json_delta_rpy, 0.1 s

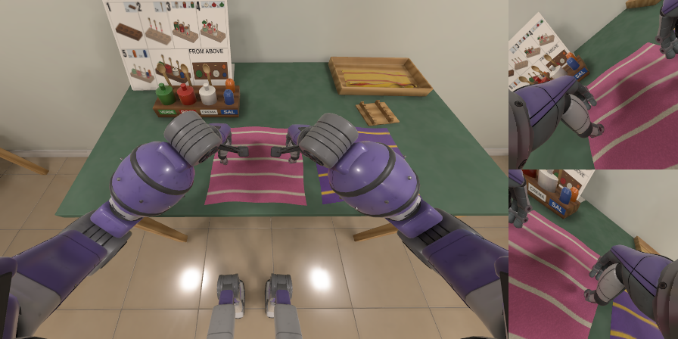R 451 -109 39, 2 0 -100, 100 -2 2, 29, tips 16 27 123, 21 70 125, 4 73 125, -12 76 122. L 456 84 39, 2 0 -100, -100 2 -2, 42, tips 15 -19 124, 21 -75 125, 4 -76 126, -12 -76 122. Base. Head 0 60. Camera 160 0 453, 50 0 -87, 0 -100 0

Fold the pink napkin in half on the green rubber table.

{"right": {"position": {"x": -0.2, "y": 0.0, "z": -5.5}, "grip": 0.43}, "left": {"position": {"x": -0.4, "y": -0.2, "z": -4.5}, "grip": 0.44}}
